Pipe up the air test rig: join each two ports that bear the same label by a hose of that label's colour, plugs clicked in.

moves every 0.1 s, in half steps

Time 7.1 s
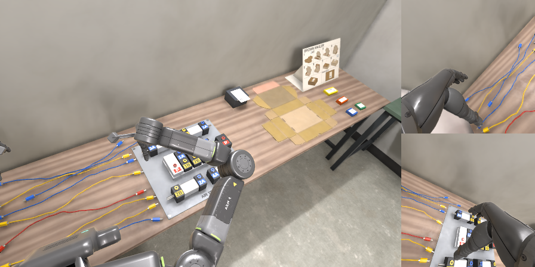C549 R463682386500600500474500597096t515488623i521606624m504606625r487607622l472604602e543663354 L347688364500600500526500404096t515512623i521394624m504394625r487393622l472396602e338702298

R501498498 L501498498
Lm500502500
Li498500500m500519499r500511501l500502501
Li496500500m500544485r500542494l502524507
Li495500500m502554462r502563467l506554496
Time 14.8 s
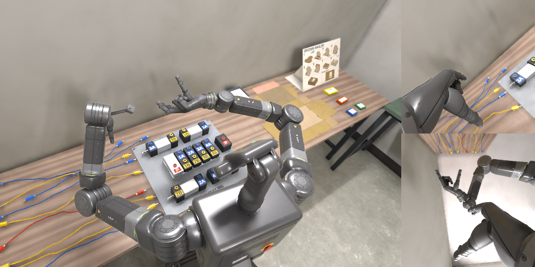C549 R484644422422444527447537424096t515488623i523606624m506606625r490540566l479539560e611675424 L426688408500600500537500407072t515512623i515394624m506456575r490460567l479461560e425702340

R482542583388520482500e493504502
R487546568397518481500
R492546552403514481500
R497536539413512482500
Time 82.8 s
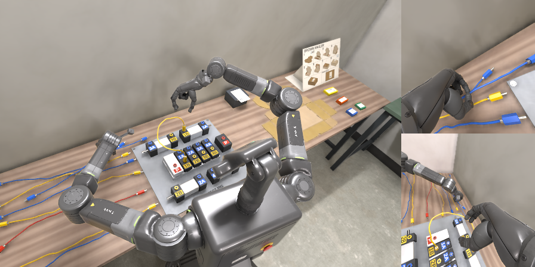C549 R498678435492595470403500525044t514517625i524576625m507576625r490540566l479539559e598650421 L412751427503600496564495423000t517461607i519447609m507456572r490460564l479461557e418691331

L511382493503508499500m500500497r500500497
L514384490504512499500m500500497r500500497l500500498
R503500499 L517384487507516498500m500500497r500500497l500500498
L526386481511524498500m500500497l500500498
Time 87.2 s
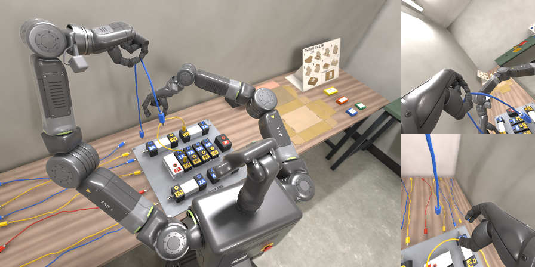C549 R469681424493595470403501525044t514517625i524576625m507576625r490540566l479539559e571649416 L468592390547582533434558452000t517461607i519447609m507455563r490457556l478458551e430637335

R469500487
R486498493
hold
hold
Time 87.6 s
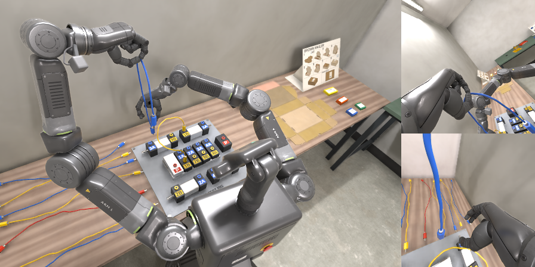C549 R464681422492595470403500525044t514517625i524576625m507576625r490540566l479539559e566650414 L468592390547582533434558452000t517461607i519447609m507455563r490457556l478458551e430637335

hold
hold
hold
hold
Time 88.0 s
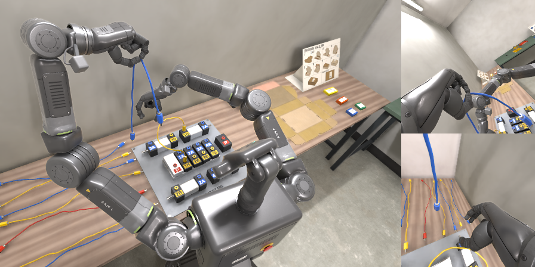C549 R464681422492595470403500525044t514517625i524576625m507576625r490540566l479539559e566650414 L468592390547582533434558452000t517461607i519447609m507455563r490457556l478458551e430637335

R503496497
hold
hold
hold
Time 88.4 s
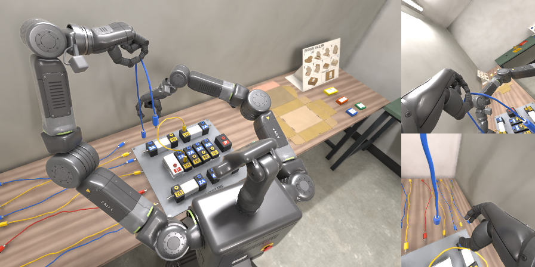C549 R464681422492595470403500525044t514517625i524576625m507576625r490540566l479539559e566650414 L468592390547582533434558452000t517461607i519447609m507455563r490457556l478458551e430637335

hold
hold
hold
hold
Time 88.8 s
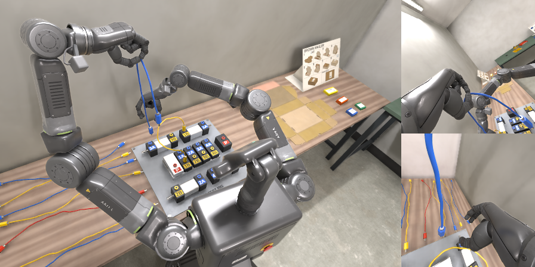C549 R464681422492595470403500525044t514517625i524576625m507576625r490540566l479539559e566650414 L468592390547582533434558452000t517461607i519447609m507455563r490457556l478458551e430637335

hold
hold
hold
hold
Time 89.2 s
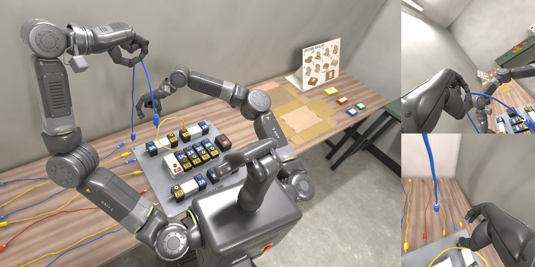C549 R464681422492595470403500525044t514517625i524576625m507576625r490540566l479539559e566650414 L468592390547582533434558452000t517461607i519447609m507455563r490457556l478458551e430637335

hold
hold
hold
hold
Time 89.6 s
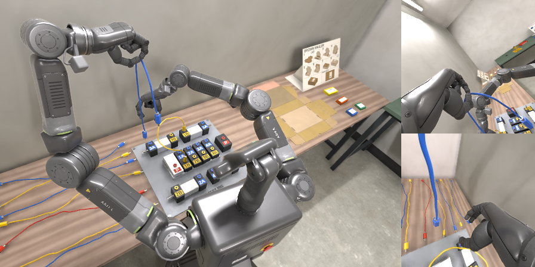C549 R464681422492595470403500525044t514517625i524576625m507576625r490540566l479539559e566650414 L468592390547582533434558452000t517461607i519447609m507455563r490457556l478458551e430637335

hold
hold
hold
hold
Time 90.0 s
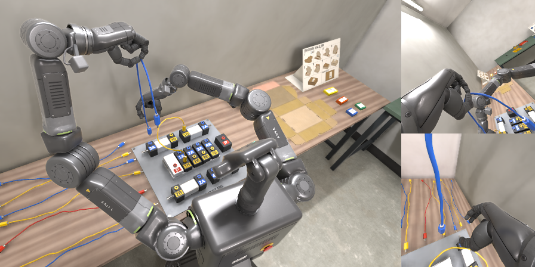C549 R464681422492595470403500525044t514517625i524576625m507576625r490540566l479539559e566650414 L468592390547582533434558452000t517461607i519447609m507455563r490457556l478458551e430637335

hold
hold
hold
hold
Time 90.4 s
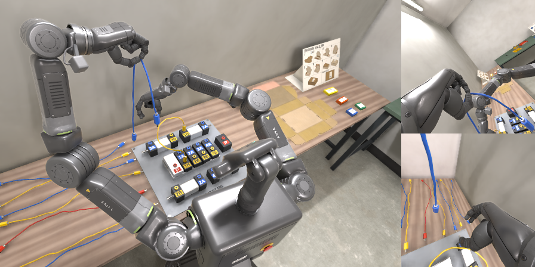C549 R464681422492595470403500525044t514517625i524576625m507576625r490540566l479539559e566650414 L468592390547582533434558452000t517461607i519447609m507455563r490457556l478458551e430637335

hold
hold
hold
hold
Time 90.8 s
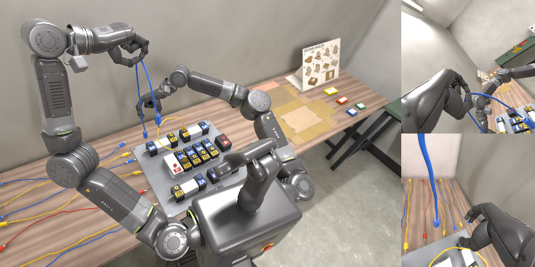C549 R464681422492595470403500525044t514517625i524576625m507576625r490540566l479539559e566650414 L468592390547582533434558452000t517461607i519447609m507455563r490457556l478458551e430637335

hold
hold
hold
hold
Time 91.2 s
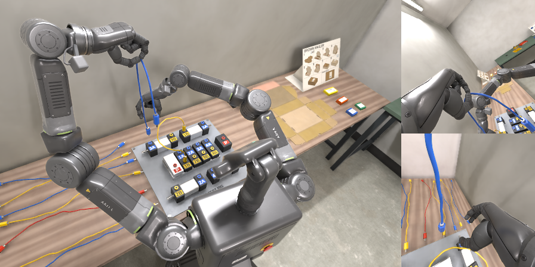C549 R464681422492595470403500525044t514517625i524576625m507576625r490540566l479539559e566650414 L468592390547582533434558452000t517461607i519447609m507455563r490457556l478458551e430637335

hold
hold
hold
hold
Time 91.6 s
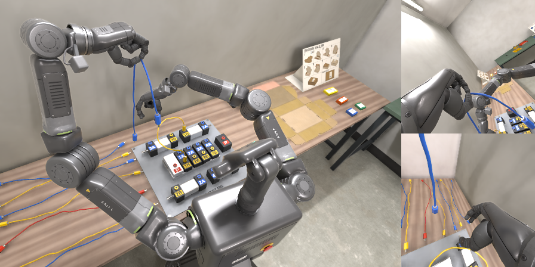C549 R464681422492595470403500525044t514517625i524576625m507576625r490540566l479539559e566650414 L468592390547582533434558452000t517461607i519447609m507455563r490457556l478458551e430637335

hold
hold
hold
hold
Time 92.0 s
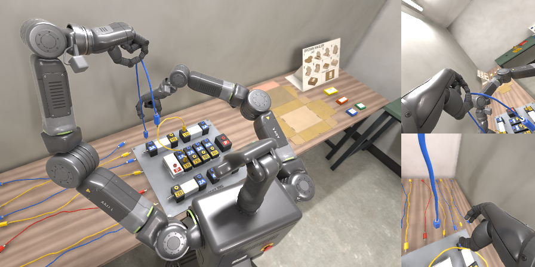C549 R464681422492595470403500525044t514517625i524576625m507576625r490540566l479539559e566650414 L468592390547582533434558452000t517461607i519447609m507455563r490457556l478458551e430637335

hold
hold
hold
hold
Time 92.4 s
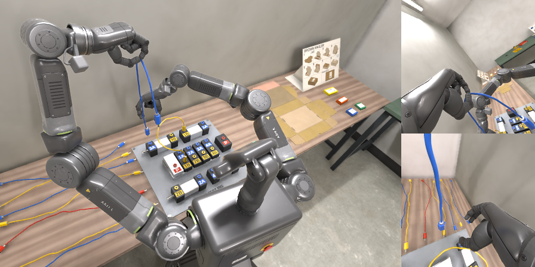C549 R464681422492595470403500525044t514517625i524576625m507576625r490540566l479539559e566650414 L468592390547582533434558452000t517461607i519447609m507455563r490457556l478458551e430637335

hold
hold
hold
hold
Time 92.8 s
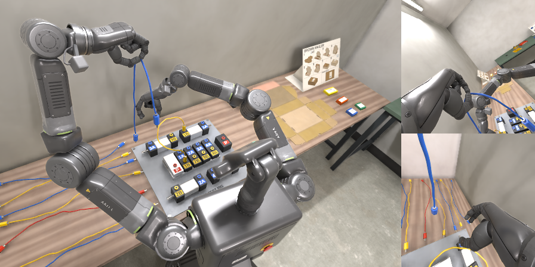C549 R464681422492595470403500525044t514517625i524576625m507576625r490540566l479539559e566650414 L468592390547582533434558452000t517461607i519447609m507455563r490457556l478458551e430637335

hold
hold
hold
hold
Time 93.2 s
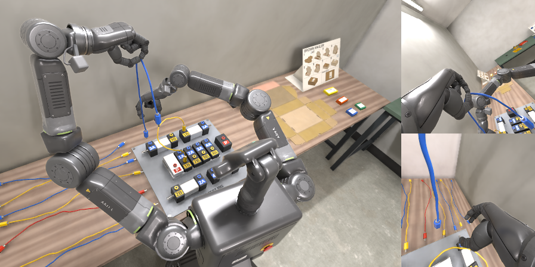C549 R464681422492595470403500525044t514517625i524576625m507576625r490540566l479539559e566650414 L468592390547582533434558452000t517461607i519447609m507455563r490457556l478458551e430637335

hold
hold
R500500481t501501500i500499500m500499500e499492497
R494500462502500501500e500484494
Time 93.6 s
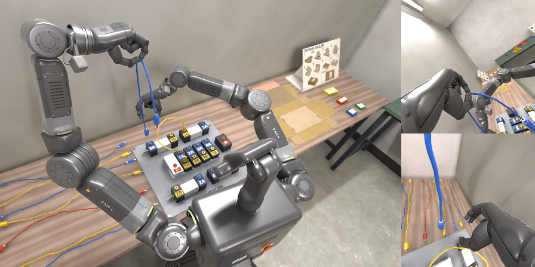C549 R464681421492595470403500525044t515517625i524576625m507576625r490540566l479539559e567649414 L468592390547582533434558452000t517461607i519447609m507455563r490457556l478458551e430637335

R492500451504500499500
R491500446
R489498445504500501500
R489500447 L504498499
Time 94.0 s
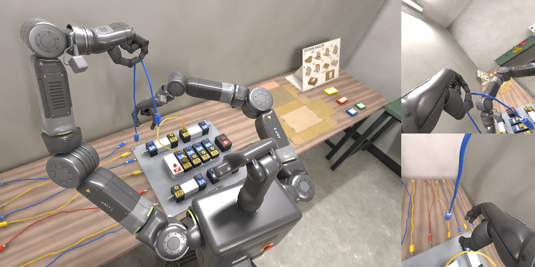C549 R461681410492596472403499525042t515518625i524576625m507575625r490540566l479539559e567645413 L468592390547582533434558452000t517461607i519447609m507455563r490457556l478458551e430637335

R490500450503500499500
R491500452503500499500
R493498459e490480486
R493498464502500501500
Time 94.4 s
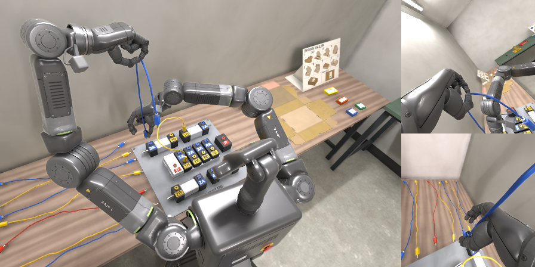C549 R459682400493596474403499525042t515518625i524576625m507575625r490540566l479539559e565642410 L468593390547582533434558452000t517461607i519447609m507455563r490457556l478458551e430637335

R496500469
R498500474502500501500
R498498480
R499498485e492502497
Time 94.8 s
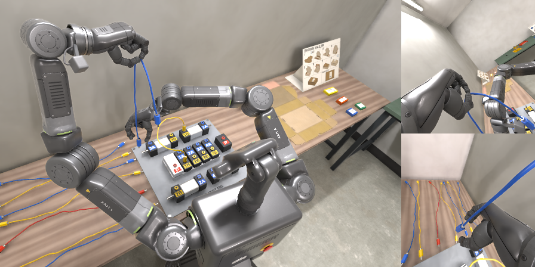C549 R458682395492597475403499525042t515518625i524576625m507575625r490540566l479539559e564639408 L468592390547582533434558452000t517461607i519447609m507455563r490457556l478458551e430637335

R501498492e493508502
hold
hold
hold
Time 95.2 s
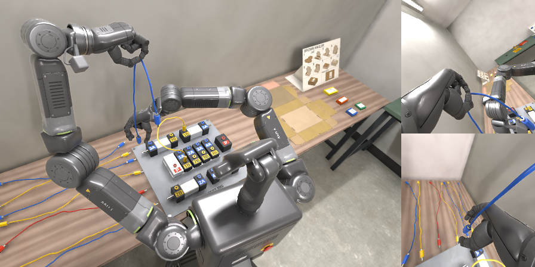C549 R457682394492597475403499525042t515518625i524576625m507575625r490540566l479539559e563640408 L468592390547582533434558452000t517461607i519447609m507455563r490457556l478458551e430637335

hold
hold
hold
hold
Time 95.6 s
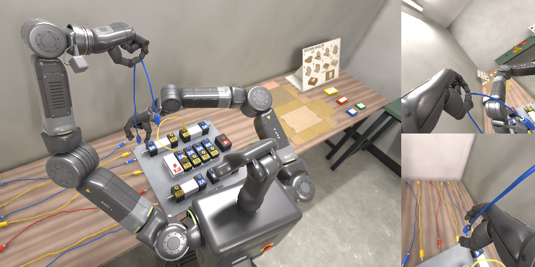C549 R457682394492597475403499525042t515518625i524576625m507575625r490540566l479539559e563640409 L468593390547582533434558452000t517461607i519447609m507455563r490457556l478458551e430637335

hold
hold
hold
hold
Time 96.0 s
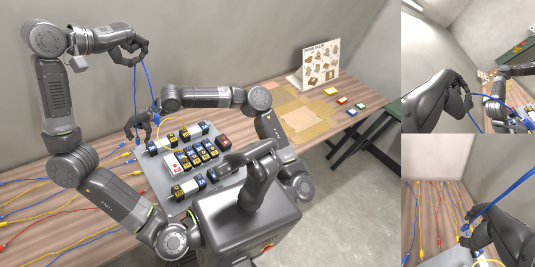C549 R457682394492597475403499525042t515518625i524576625m507575625r490540566l479539559e563640409 L468592390547582533434558452000t517461607i519447609m507455563r490457556l478458551e430637335

hold
hold
hold
hold
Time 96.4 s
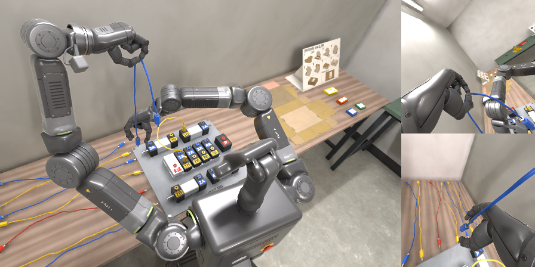C549 R457682394492597475403499525042t515518625i524576625m507575625r490540566l479539559e563640409 L468592390547582533434558452000t517461607i519447609m507455563r490457556l478458551e430637335

hold
hold
hold
hold
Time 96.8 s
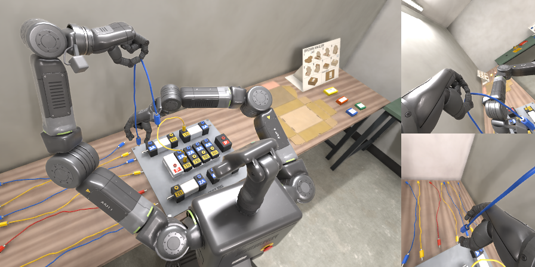C549 R457682394492597475403499525042t515518625i524576625m507575625r490540566l479539559e563640409 L468592390547582533434558452000t517461607i519447609m507455563r490457556l478458551e430637335

hold
hold
hold
hold
